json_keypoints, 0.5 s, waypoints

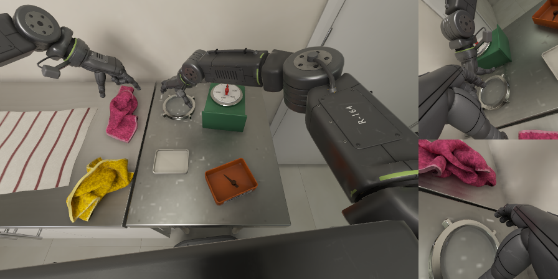R 629 58 49, 1 1 -100, 66 75 1, 81, tips 12 -26 94, 17 104 94, 3 105 96, -10 105 92, -25 101 75. L 553 200 177, 0 0 -100, -19 98 0, 61, tips 13 11 103, 13 -89 104, 5 -36 63, -8 -34 56, -18 -33 50. Base. Head -6 57. Camera 124 -6 548, 54 -6 -84, -11 -99 0
{"right": {"points": [627.9, 56.6, 169.4, 595.4, 20.0, 48.9, 662.1, 95.3, 50.0], "thumb": [12.4, -26.3, 93.6], "index": [17.4, 104.5, 94.4], "middle": [3.2, 104.9, 95.7], "ring": [-10.3, 105.0, 92.4], "little": [-24.6, 101.1, 74.7]}, "left": {"points": [552.7, 199.8, 297.3, 544.9, 239.4, 177.3, 560.3, 160.3, 177.3], "thumb": [12.9, 10.8, 103.2], "index": [13.2, -88.6, 103.7], "middle": [4.7, -36.1, 63.1], "ring": [-8.4, -33.8, 55.7], "little": [-18.1, -32.5, 50.5]}, "base": [0.0, 0.0, 0.000], "head": [-0.111, 0.998]}

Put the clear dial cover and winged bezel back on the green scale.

{"right": {"points": [628.8, 57.3, 141.9, 596.5, 20.6, 21.4, 663.0, 96.1, 22.5], "thumb": [12.4, -22.3, 96.6], "index": [17.4, 97.3, 99.4], "middle": [3.3, 98.3, 99.9], "ring": [-10.3, 98.7, 97.0], "little": [-24.0, 95.8, 80.1]}, "left": {"points": [552.9, 199.9, 297.1, 545.2, 239.4, 177.2, 560.4, 160.7, 177.1], "thumb": [13.3, 10.1, 103.5], "index": [13.3, -89.5, 104.1], "middle": [4.8, -36.1, 63.0], "ring": [-8.5, -34.1, 55.5], "little": [-17.9, -32.5, 50.4]}, "base": [-0.1, 0.0, -0.001]}
